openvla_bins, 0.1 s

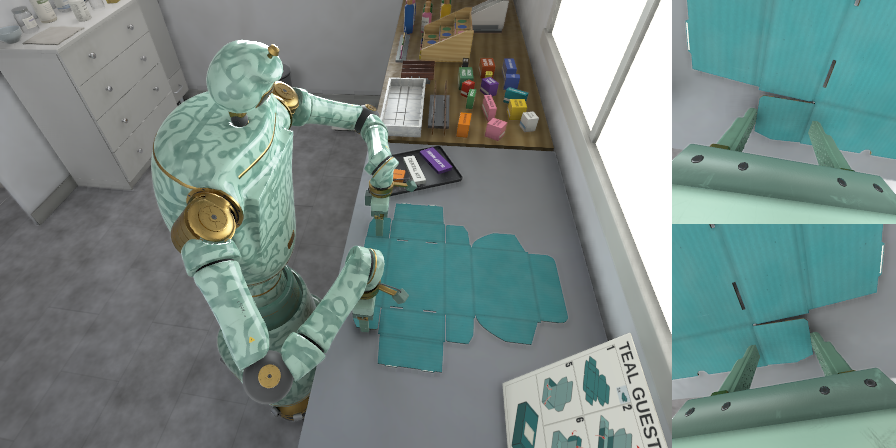R 77 223 1033, 9 64 76, -17 76 -62, 71. L 135 -3 1248, 6 73 68, -17 68 -71, 72. Base. Camera 927, -7 -70 -72

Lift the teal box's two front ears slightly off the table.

128 123 126 128 128 128 160 128 126 123 128 128 128 162 128 128 128
